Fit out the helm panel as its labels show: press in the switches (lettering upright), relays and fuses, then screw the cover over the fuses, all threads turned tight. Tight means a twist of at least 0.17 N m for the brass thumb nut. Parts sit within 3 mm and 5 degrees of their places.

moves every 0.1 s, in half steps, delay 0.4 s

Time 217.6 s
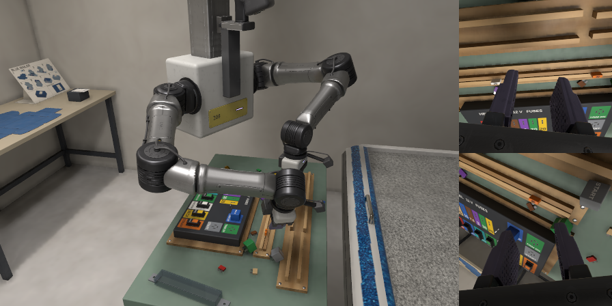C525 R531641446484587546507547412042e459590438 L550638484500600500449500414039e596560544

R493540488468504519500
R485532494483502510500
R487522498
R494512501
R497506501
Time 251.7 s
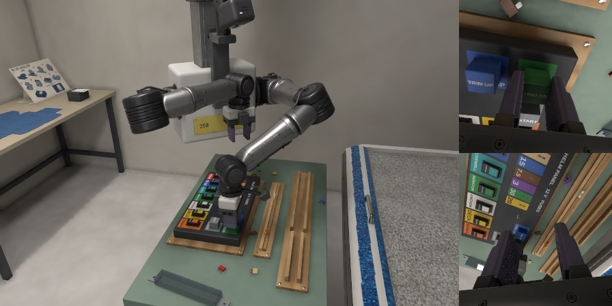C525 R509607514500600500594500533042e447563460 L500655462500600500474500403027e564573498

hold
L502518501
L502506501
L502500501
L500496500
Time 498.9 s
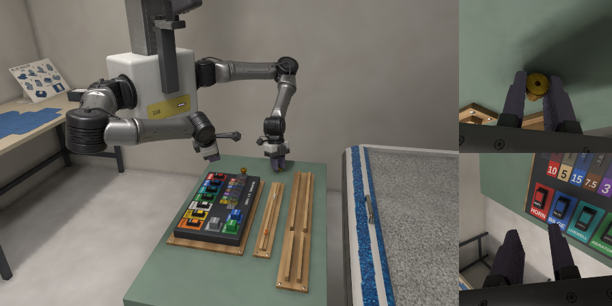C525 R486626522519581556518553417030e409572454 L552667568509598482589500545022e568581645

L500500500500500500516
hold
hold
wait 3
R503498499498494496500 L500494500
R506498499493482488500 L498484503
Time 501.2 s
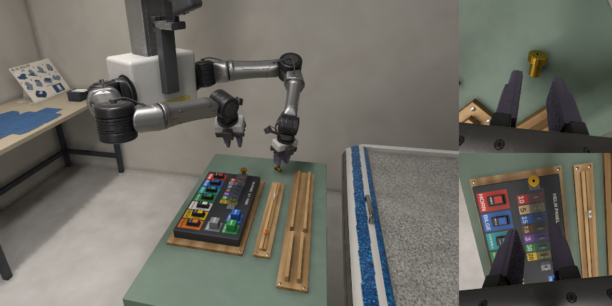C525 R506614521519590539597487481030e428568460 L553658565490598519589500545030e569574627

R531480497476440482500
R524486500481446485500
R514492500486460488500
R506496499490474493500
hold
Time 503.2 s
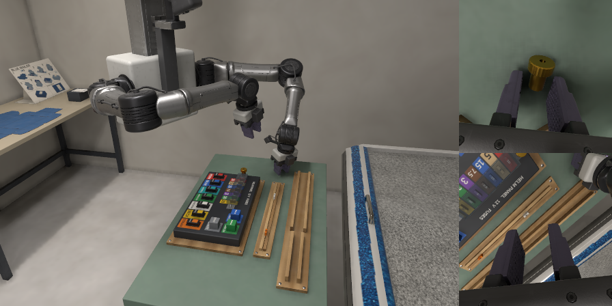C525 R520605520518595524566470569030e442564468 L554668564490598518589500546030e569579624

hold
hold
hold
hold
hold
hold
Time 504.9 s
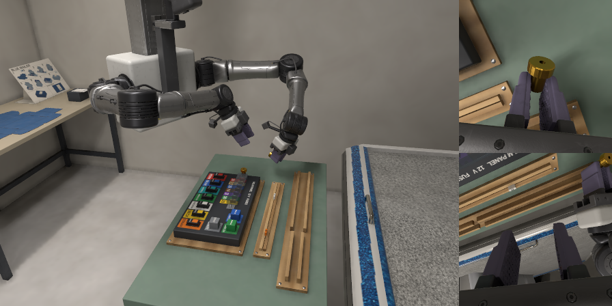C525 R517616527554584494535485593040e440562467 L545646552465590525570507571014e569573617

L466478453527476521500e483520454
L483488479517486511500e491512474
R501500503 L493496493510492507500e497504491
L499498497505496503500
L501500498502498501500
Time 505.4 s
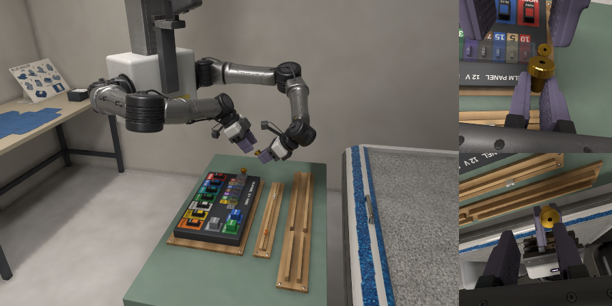C525 R520621527558581490532489594040e444566469 L529633528430564532536494593014e562576592

L500500500
hold
hold
hold
R507510497
R512518496501500498500
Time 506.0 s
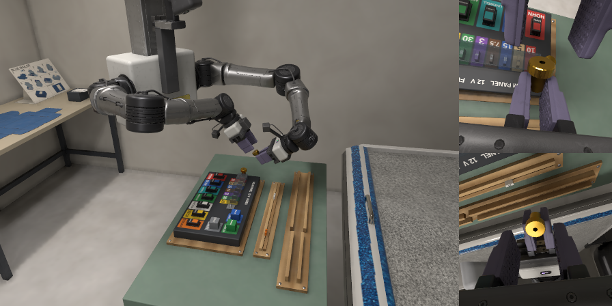C525 R520621527558581490532489594040e444566469 L527632526425558532531489594014e561577588

R514520497
R513520499
R512516501
R508510498
R504504498
hold
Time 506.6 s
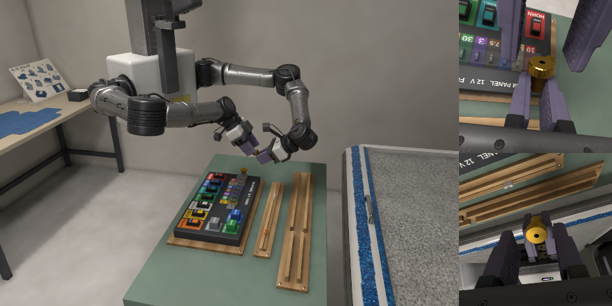C525 R522625526559580490532488594040e445569469 L527632526425558532531489594014e561577588

R500500500500500500460
hold
hold
hold
hold
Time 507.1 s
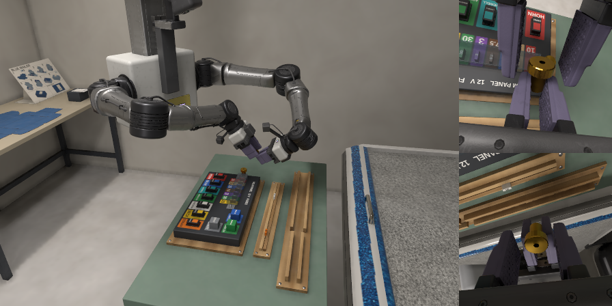C525 R524627526559580490531488594040e446570470 L527632526425558532531489594014e561577588

hold
hold
hold
L500500500500500500516
hold
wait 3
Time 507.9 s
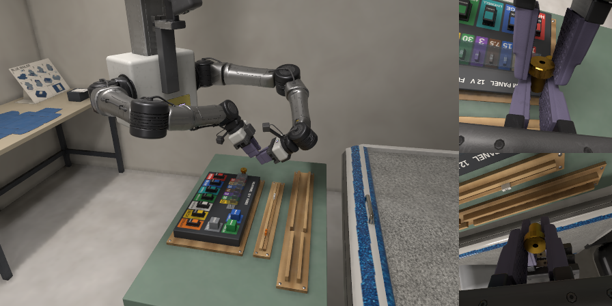C525 R524627526559580491531488594022e446571470 L527632526425559532531489594014e561577588

hold
R496492502 L503498499
R488482504 L508494498
R475476495498498506500 L514488493
R460472480499494516500 L521484490
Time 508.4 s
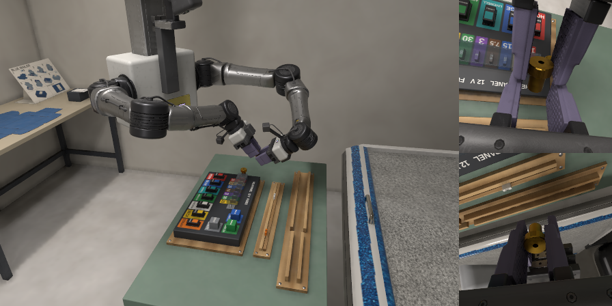C525 R524627526559580490531488594022e446571470 L527632526425558532531489594030e561577588

R448482452500490529500 L518486491
R441506419499486540500
R442532400500484546500
R449548398501484544500
R456562405502484543500
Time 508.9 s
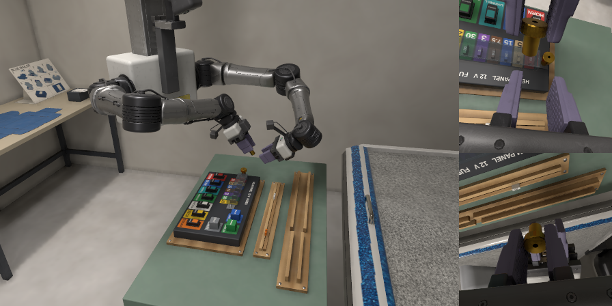C525 R517622523552585491529492595022e442565468 L531629524425559531531489594030e560577587

R461574411502484540500
R472574430502486533500
R484566460503490524500e507528500
R492550483501494513500
R499530494
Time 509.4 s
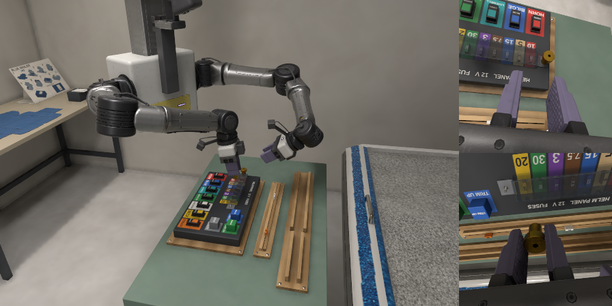C525 R503633497515599498516500599022e428565460 L531629524425559531531489594030e560577587

R500516500
R500508500500500500500
hold
hold
hold
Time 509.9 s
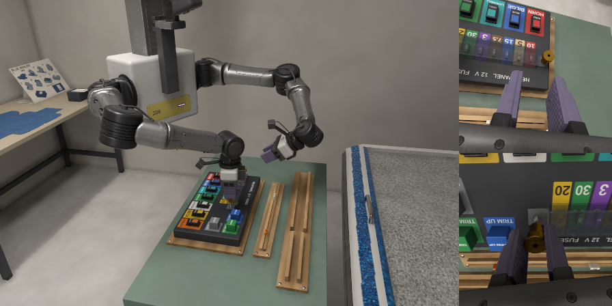C525 R500647489500600500509500600022e429572460 L531629524425559532531489594030e560577587

R501502503502500501504
R501506503
R500510500
R500508500
R500506500
R500506500
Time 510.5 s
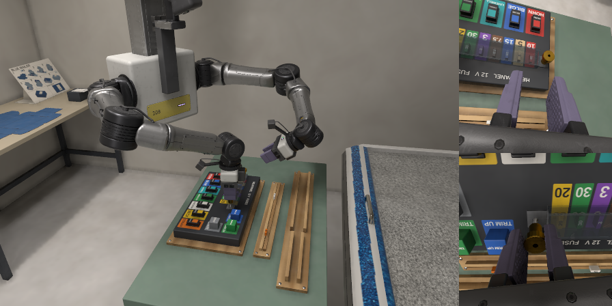C525 R500649490499600500509500600022e429573460 L531629524425559532531489594030e560577587

R500506500
R499506502
hold
hold
hold
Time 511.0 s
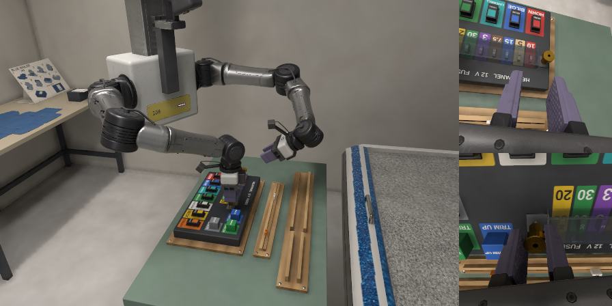C525 R500651490499600500509500600022e430575460 L531629524425559532531489594030e560577587

R500504500
R500508500500508500500
R500508500500546500500
R500504500500584500500
R500506500500602500500e500502500
R500506500500608500500
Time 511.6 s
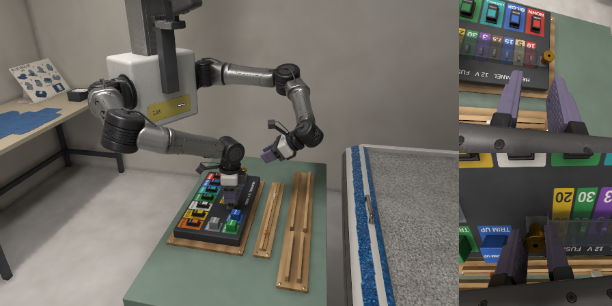C525 R500652490499600500510500599022e430575460 L531629524425559532531489594030e560577587

R500506500500608500500
R500506500500608500500e502500501
R500506500500608500500 L500498500
R500506500500608500500
R500506500500608500500
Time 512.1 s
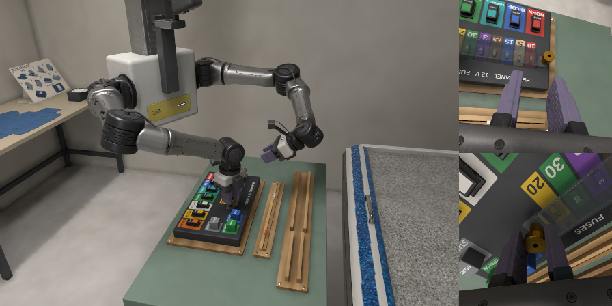C525 R500652490500600501580500560022e430576460 L531629524425559532531489594030e560576587

R502506501500606500500
R502506501500606500500e500502500
R502506501501608498500
R502506501501608498500
R502506501500608500500e498504499
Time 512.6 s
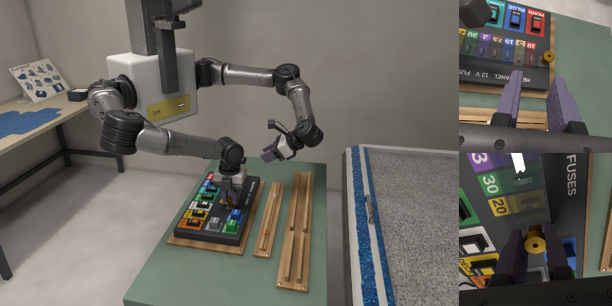C525 R500652490500600501593500464022e429576460 L531629524425558532531489594030e560577587

R502506501500608500500
R502506501501608498500e501500498 L502500501
R502506501501606498500
R502506501500608500500
R502506501500608500500
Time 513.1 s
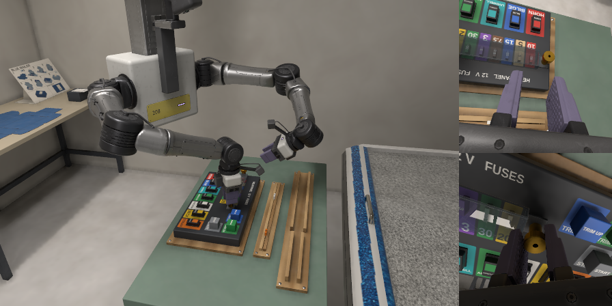C525 R500652490501600500518500402022e429577460 L531629524425558532531489594030e560576587

R502506501501608498500e501504498
R500506500501608498500
R500506500500608500500
R502506501500608500500e500506500
R502506501500608500500
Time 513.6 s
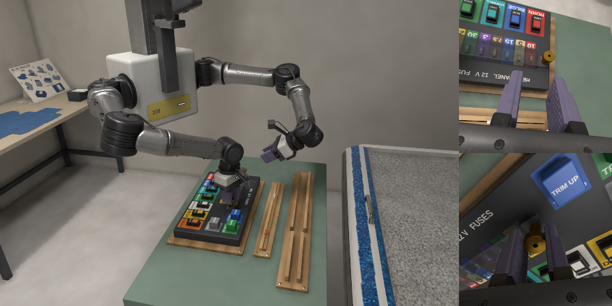C525 R500652490501600499426500433022e429577460 L531629524425559532531489594030e560576587

R500506500500606500500e500504500
R500506500501600498500
R500506500500564500500
hold
hold
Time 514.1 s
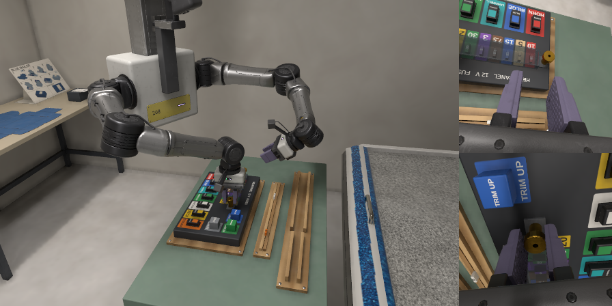C525 R500652490500600499404500527022e429578460 L531629524425559532531489594030e560576587

hold
R500506500500500500511
hold
hold
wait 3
R500498500501476498500
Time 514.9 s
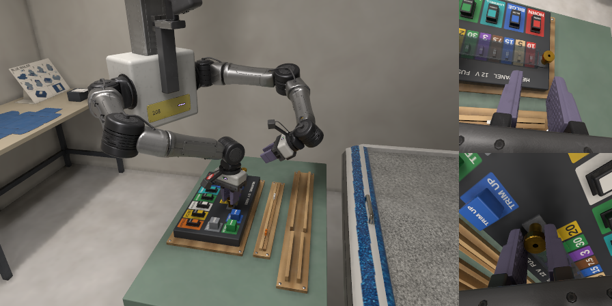C525 R500652490499600499421500561022e429578460 L531629524425559532531489594030e560576587

R500494500503430499500
R500494500503400499500e498490499
R500498500501390498500
R500500500500390500500
R500500500500388500500
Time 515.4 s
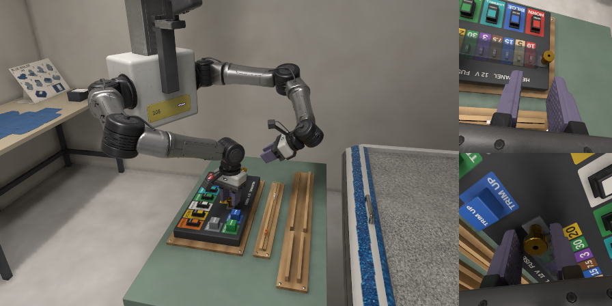C525 R500653490500600499416500555033e429579460 L531629524425559532531489594030e560576587

R500500500500390500500e503496499
R500500500498390499500
R500500500500388500500
R500500500500388500500
R500500500500390500500e503496499
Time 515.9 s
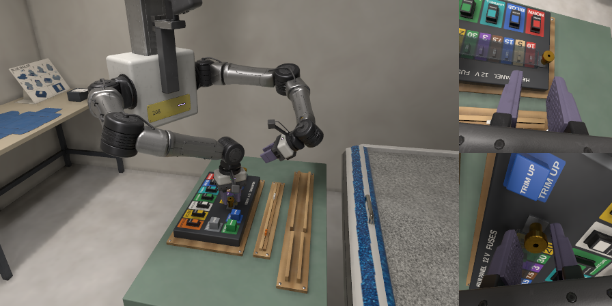C525 R500652490500600500409500458033e429578460 L531629524425559532531489594030e560576587

R500500500500390500500
R500500500500388500500
R500502500500388500500e501498498
R500500500500390500500
R500500500500390500500
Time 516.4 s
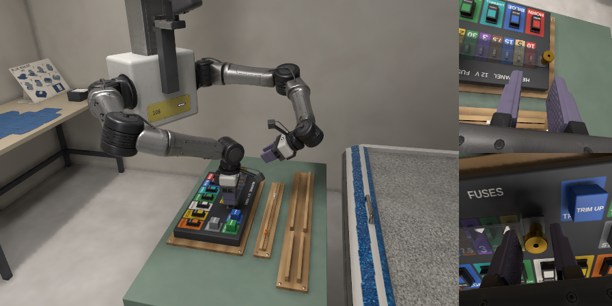C525 R500652490500600500492500400033e429577460 L531629524425558532531489594030e560576587

R500500500500390500500
R500500500500390500500e502494501 Le500502500
R500500500500390500500
R500500500500388500500
R500500500500388500500
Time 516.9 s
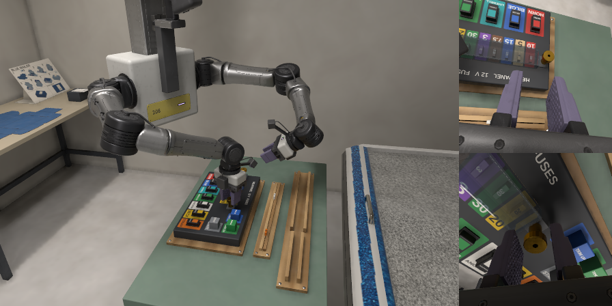C525 R500652490500600500583500444033e429577460 L531629524425559532531489594030e560576587

R500500500500390500500
R500500500500390500500e502496501
R500500500500390500500
R500500500500390500500
R500500500500388500500
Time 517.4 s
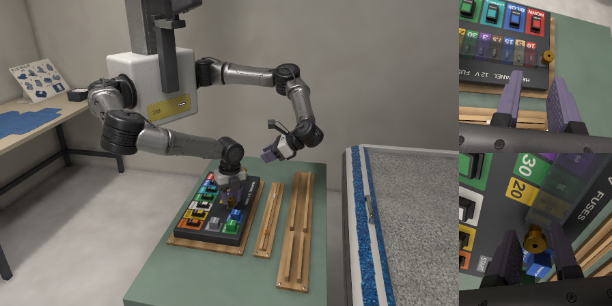C525 R500652490500600500589500545033e429576460 L531629524425559532531489594030e560576587

R500500500500414500495
R500500500500458500500
hold
hold
R500500500500502500495
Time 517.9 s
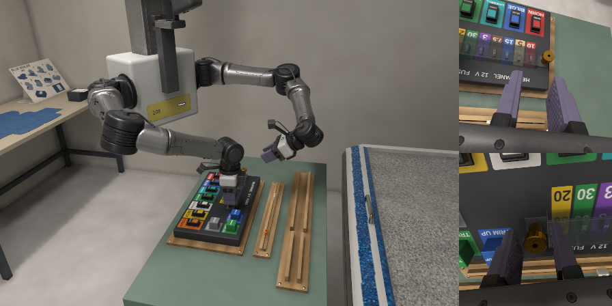C525 R500652490500600500505500600033e429576460 L531629524425559532531489594030e560576587

R500500500500500500495e502494501
R500500500500500500495e502490501
R500500500500500500495e500498500
hold
R500500500500500500495
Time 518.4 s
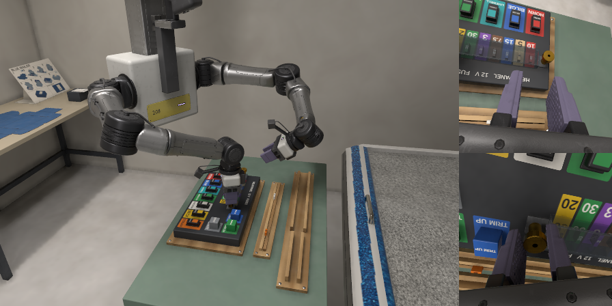C525 R500652490500600500487500599026e429576460 L531629524425559532531489594030e560576587

R500500500500526500500
R500500500500570500500
R500500500500600500500
R500500500500610500500e500498500
R500500500500610500500
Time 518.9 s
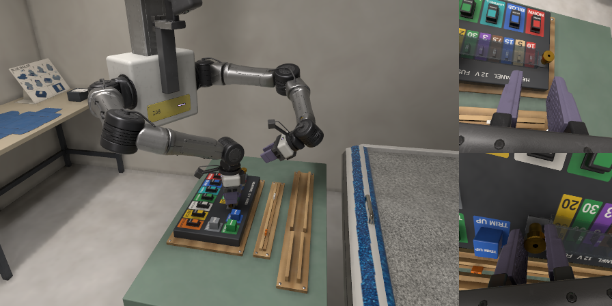C525 R500652490500600501487499599023e430576460 L531629524425559532531489594030e560577587

R500500500500612500500
R500500500500612500500e502496501
R500500500502610501500
R499500502500610500500
R502500501500612500500
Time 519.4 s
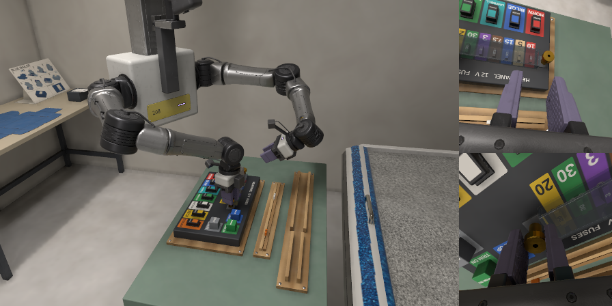C525 R500652490500600500568500573023e429576460 L531629524425559532531489594030e560576587

R502500501502612501500
R502500501500612500500
R502500501500612500500e502494501
R502500501500610500500
R502500501500610500500
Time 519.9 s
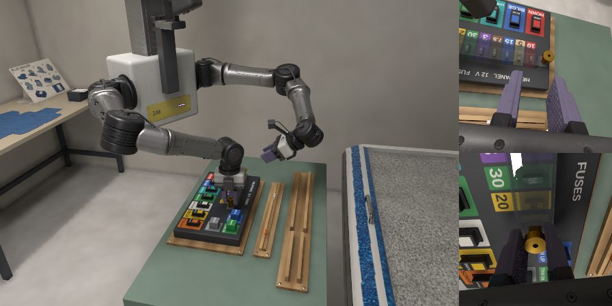C525 R500652490500600500597500477023e429576460 L531629524425559532531489594030e560577587

R502500501501610498500
R502500501501612498500
R502500501500610500500e498502499
R502500501500610500500
R502500501500612500500e499498497
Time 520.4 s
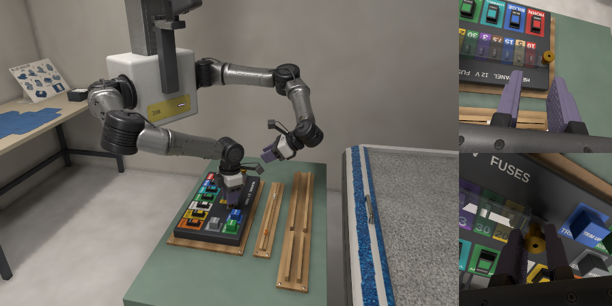C525 R500652490500600500528500404023e430577460 L531629524425558532531489594030e560577587

R502500501501612498500
R500500500501610498500
R500500500500610500500e501498498
R500500500500612500500
R502500501500612500500
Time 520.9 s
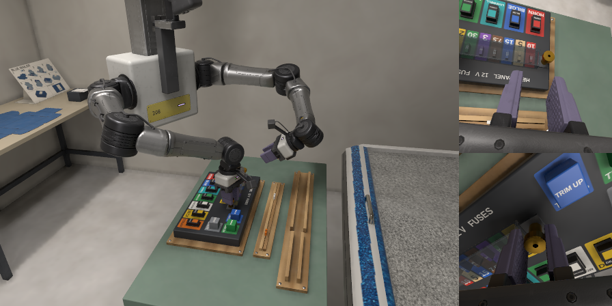C525 R500653490500600500430500429023e429577460 L531629524425558532531489594030e560577587

R500500500500610500500
R500500500501586498500
R500500500501540498500
R500500500500510500500
hold
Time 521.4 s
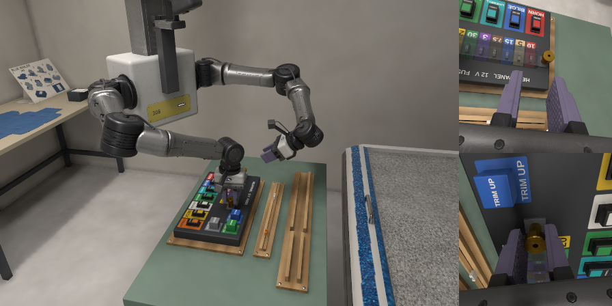C525 R500653490500600500403500526023e429578460 L531629524425558532531489594030e560577587

hold
R500500500500500500510
hold
hold
hold
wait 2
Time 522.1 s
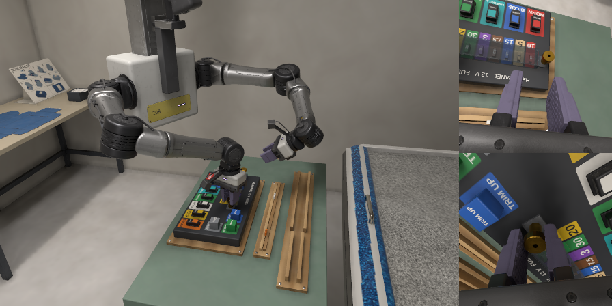C525 R500653490500600500421500561023e429579460 L531629524425559532531489594030e560577587

R500500500500474500500
R500500500500430500500e504490501
R500500500500400500500
R500498500500390500500
R499500502500390500500
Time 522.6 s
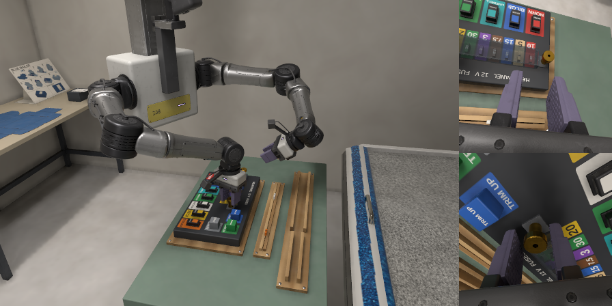C525 R500653490500600500419500559033e429579460 L531629524425559532531489594030e560577587

R500500500500390500500
R500500500500388500500e503496499
R500500500500388500500
R502500501500390500500
R500500500500390500500e503498499
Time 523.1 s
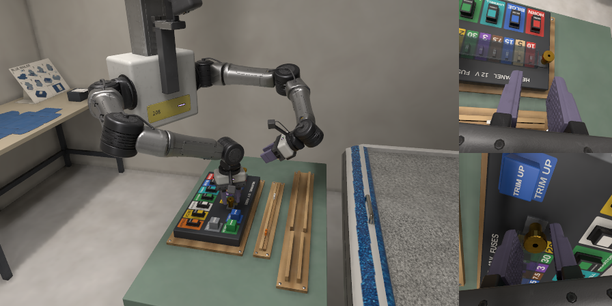C525 R500653490500600500405500468033e429578460 L531629524425559532531489594030e560577587

R500500500500388500500
R500500500500390500500
R500500500500390500500e498496499
R500500500501390498500
R500500500500388500500
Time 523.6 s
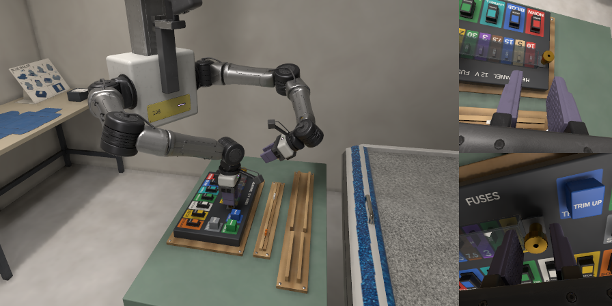C525 R500652490500600500482500402033e429577460 L531629524425558532531489594030e560577587

R500500500500390500500e502494501 Le500502500
R502500501500390500500
R500500500500388500500
R500500500500388500500
R500500500500390500500
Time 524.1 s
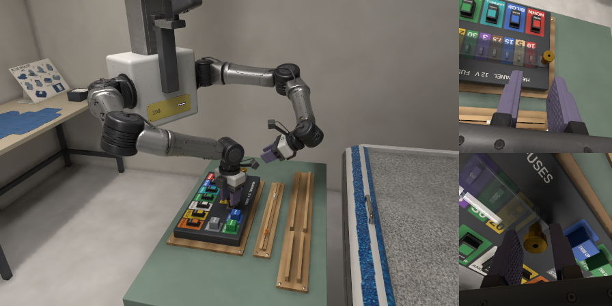C525 R500653490500600500577500436033e429577460 L531629524425559532531489594030e560576587

R500500500500390500500e502494501 Le502500501
R500500500500390500500
R500500500500388500500
R500500500500390500500
R500500500500390500500
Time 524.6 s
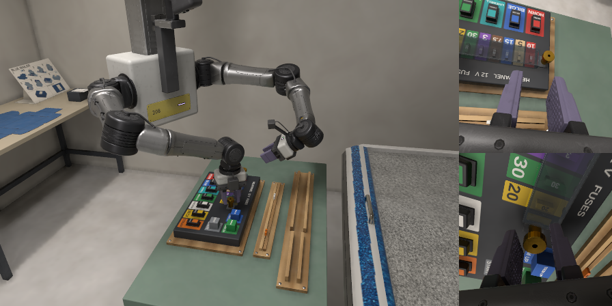C525 R500653490500600500594500535033e429577460 L531629524425558532531489594030e560577587

R500500500500390500500e502494501
R500500500500414500495
R500498500500458500500
hold
hold
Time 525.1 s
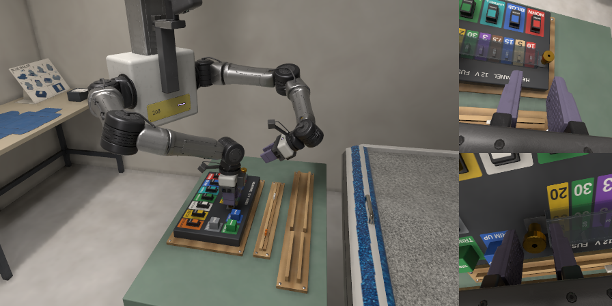C525 R500653490500600500516500599033e430576460 L531629524425559532531489594030e560577587

R500500500500502500495
hold
R500500500500500500495
hold
R500500500500500500495
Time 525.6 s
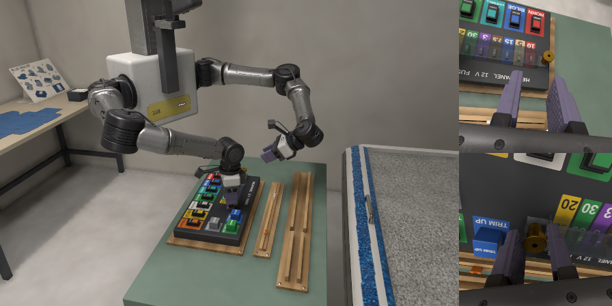C525 R500652490500600500487500599024e430576460 L531629524425559532531489594030e560577587

hold
R500500500500526500500
R500500500500570500500
R500500500500600500504
R500500500500608500500e500500500
R499500502500612500500
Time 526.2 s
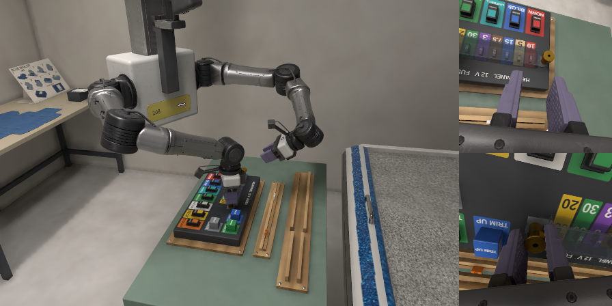C525 R500652490500600500487500599023e430576460 L531629524425559532531489594030e560577587

R499500502500612500500
R499500502500610500500e502498501
R499500502500610500500
R501500503500612500500
R501500503500612500500
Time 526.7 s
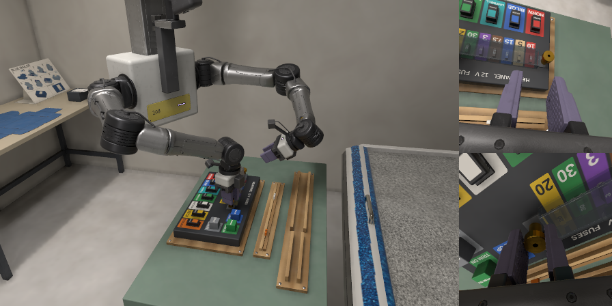C525 R500652490500600500568500573022e429576460 L531629524425559532531489594030e560577587

R501500503500610500500e502498501
R502500501500610500500
R502500501500610500500
R502500501500612500500
R502500501500612500500e497498501
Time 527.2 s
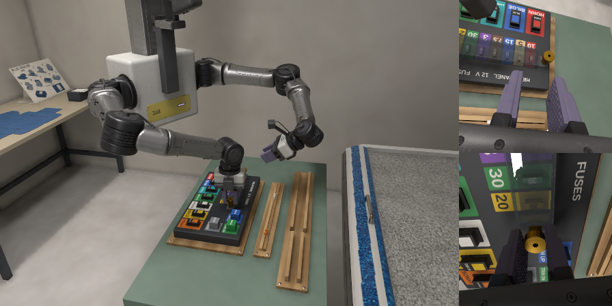C525 R500652490500600500597500477022e429577460 L531629524425559532531489594030e560577587

R502500501500612500500
R502500501501612498500
R502500501501610498500e498502499
R502500501500610500500
R502500501500612500500
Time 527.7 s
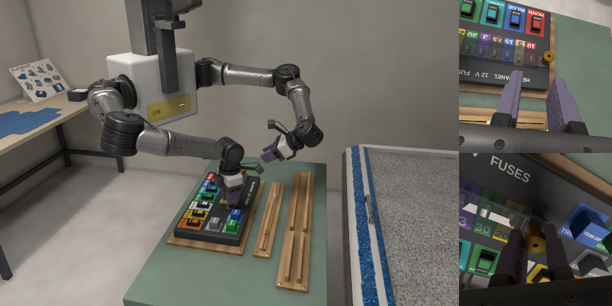C525 R500653490500600500528500404022e429577460 L531629524425558532531489594030e560577587

R502500501500612500500e498500499
R500500500500610500500
R500500500500610500500
R500500500500612500500e498498499
R500500500501612498500
